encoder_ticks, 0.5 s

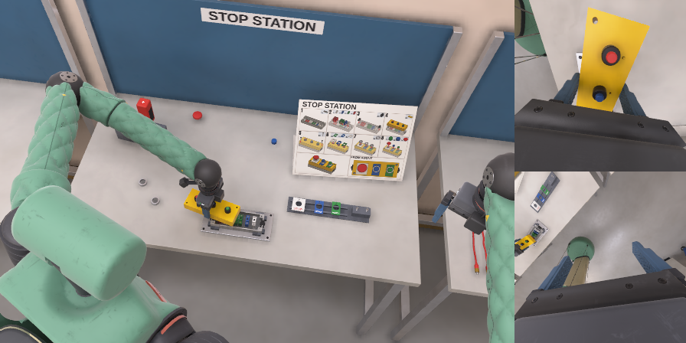R joints 128 75 -97 106 -71 116 -145, 605 -534 649, 0 0 -100, 0 -100 0, 110. L joints 79 48 -106 127 -111 75 7, 552 143 97, 0 0 -100, 97 24 0, 68. Torso joints 839. Base. Camera 1 -429 1525, 45 31 -84, 59 -80 2
3509,2904,946,3258,1238,3366,397,110,2949,2591,841,3495,782,2906,2132,68,839,0,0,2048

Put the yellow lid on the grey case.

3510,2903,947,3261,1240,3366,400,110,2920,2481,879,3409,790,2925,2308,57,840,0,0,2048
